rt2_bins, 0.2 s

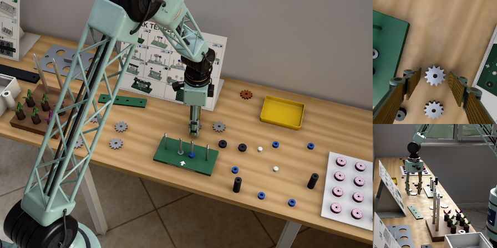R 677 -226 26, 0 0 -100, 98 18 0, 71. Base. Camera -312 -502 1265, 61 19 -77, 31 -95 1

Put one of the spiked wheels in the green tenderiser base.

0 128 128 128 128 128 128 200 128 128 128
